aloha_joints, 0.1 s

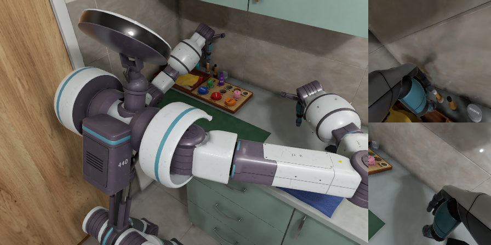R joints 101 71 -89 110 -120 55 -136, 716 -372 112, 0 0 -100, 100 7 0, 40, tips 21 28 153, 30 88 154, 6 88 155. L joints 72 12 -16 73 -6 -94 52, 946 279 132, 10 -6 -99, -70 -72 -3, 26, tips 21 -34 154, 30 -81 155, 5 -81 155. Torso joints 503. Base. Camera -392 -560 1004, 59 46 -66, 58 -81 -5
[1.252, 0.215, -0.286, 1.280, -0.096, -1.636, 0.913, 0.22, 0.021, -0.034, 0.154, 0.030, -0.081, 0.155, 0.005, -0.081, 0.155, 1.771, 1.232, -1.559, 1.916, -2.097, 0.968, -2.368, 0.34, 0.021, 0.028, 0.153, 0.030, 0.088, 0.154, 0.006, 0.088, 0.155, 0.503, 0.000, 0.000, 0.000]

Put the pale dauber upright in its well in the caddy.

[1.287, 0.211, -0.311, 1.215, -0.124, -1.658, 1.017, 0.21, 0.021, -0.035, 0.154, 0.030, -0.080, 0.155, 0.005, -0.081, 0.155, 1.771, 1.233, -1.559, 1.915, -2.096, 0.967, -2.370, 0.34, 0.021, 0.028, 0.153, 0.030, 0.088, 0.154, 0.006, 0.088, 0.155, 0.503, 0.000, 0.000, 0.000]
